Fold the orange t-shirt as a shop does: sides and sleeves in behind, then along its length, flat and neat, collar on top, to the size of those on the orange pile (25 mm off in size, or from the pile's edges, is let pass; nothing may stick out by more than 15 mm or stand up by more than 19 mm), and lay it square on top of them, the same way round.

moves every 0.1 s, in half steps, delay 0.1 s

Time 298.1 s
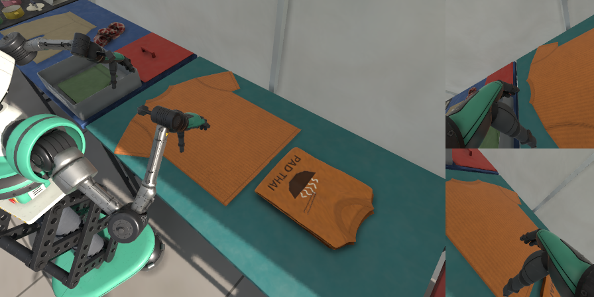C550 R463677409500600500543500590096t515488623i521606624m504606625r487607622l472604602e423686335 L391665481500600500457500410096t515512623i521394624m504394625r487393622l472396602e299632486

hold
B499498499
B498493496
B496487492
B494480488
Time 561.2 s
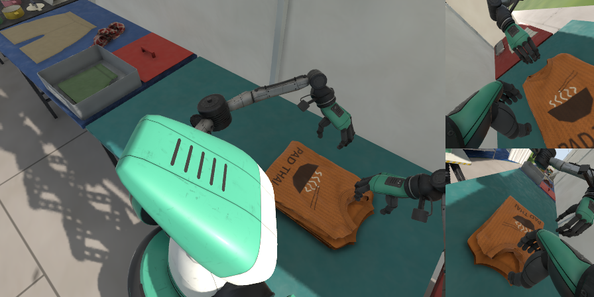C550 R601689349500600499425501566057t515511624i521583625m504583625r487583622l472586609e591653260 L583679403501600500425501566057t515489625i521418626m504417626r488417622l473414609e486652413

hold
hold
R494500497498500498500 L507502491498500500500
R489502494 L516504486496500497500
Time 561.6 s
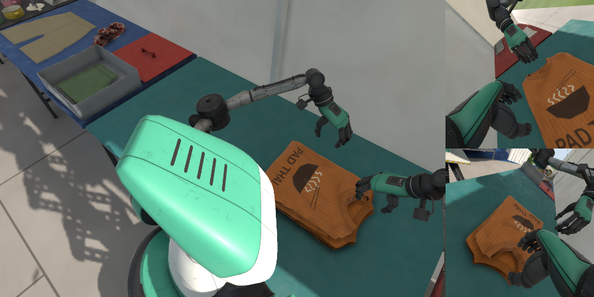C550 R601690349500600499425501566057t515511624i521583625m504583625r487583622l472586609e591653260 L582679404501600500424501565057t515489625i521418626m504417626r488417622l473414609e485652413

R485504492497500495500 L523508479497500495500
R485506490495500495500 L525508477497500495500
R483506490495500493500 L526510475497500495500
R479508489495500493500 L528512474495500493500
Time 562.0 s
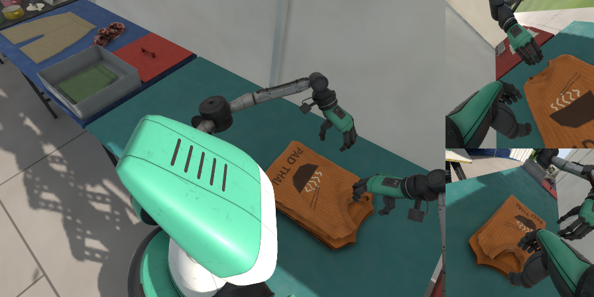C550 R599690348503600497425504566057t515511624i521583625m504583625r487583622l472586609e591653258 L586681400503600497424504565057t515489625i521418626m504417626r488417622l473414609e488654412

R478508487495500493500e500492484 L530514472495500493500
R478510487495500493500e500490486 L532516470493500493500
R478510487493500493500 L533516468493500493500
R478514487493500493500 L535520467493500491500
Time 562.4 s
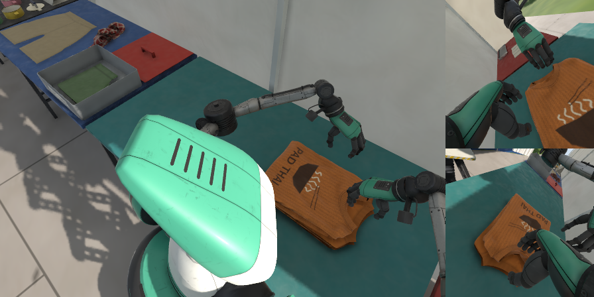C550 R595692345508599494425510565057t515511624i521583625m504583625r487583622l472586609e591651255 L593684395507600494425510565057t515489625i521418626m504417626r488417622l473414609e492656410

R478514485493500493500 L535522467493500491500
R476514485493500493500 L535524467493500491500
R476516483493500493500 L537524465493500493500e522512485
R474516482495500493500 L540524461493500491500
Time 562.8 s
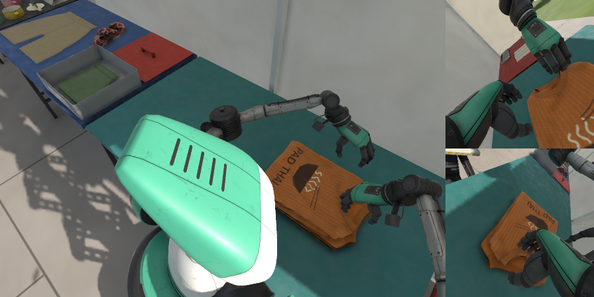C550 R591695342513598488426518565057t515511624i521583625m504583625r487583622l472586609e591651253 L600688388513599488426517565057t515489625i521418626m504417626r488417622l473414609e496660407

R476518483495500493500 L540526461495500491500
R478516485495500493500 L540526461495500491500
R484518488495500493500 L533528466495500493500
R487520490495500495500 L528530472493500493500
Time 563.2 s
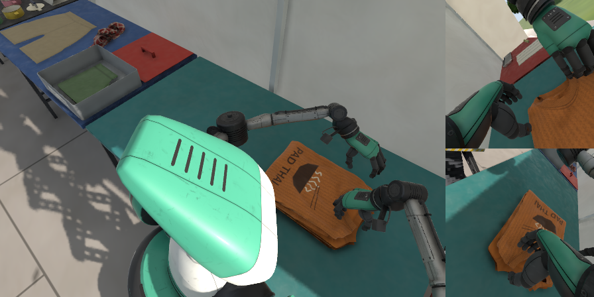C550 R586699338518597485427524564057t515511624i521583625m504583625r487583622l472586609e591651250 L608693380518597484427524564057t515489625i521418626m504417626r488417622l473414609e501663403

R491522495 L519530480495500493500
R496522497498500500500e500500500 L512530488495500493500
R498520498 L507530495
R500518500 L505532497
